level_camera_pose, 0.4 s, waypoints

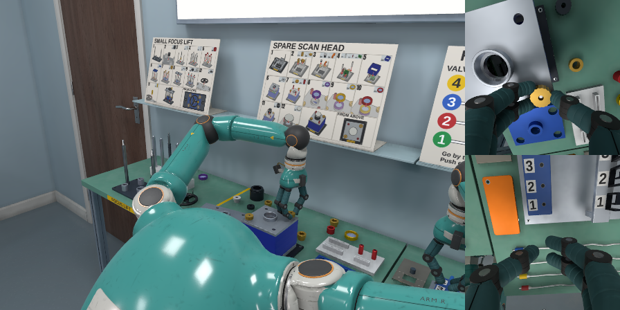R 455 494 599, 0 100 1, 75 0 -66, 7, tips 0 -13 146, 12 12 147, -12 12 147. L 181 518 931, 0 100 0, 84 0 54, 16, tips 0 17 145, 12 -16 146, -12 -16 145. Base. Camera 651, 0 34 94, 100 0 0
R614623400500600501575500434007t500500500i500500500m500500500 L545630483500600500584500554016t500500500i500500500m500500500 B500500500

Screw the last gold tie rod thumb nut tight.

R614623400500600501576500434007t500501500i500499500 L545629482500600500594500465002t500492497i500504499m500503499
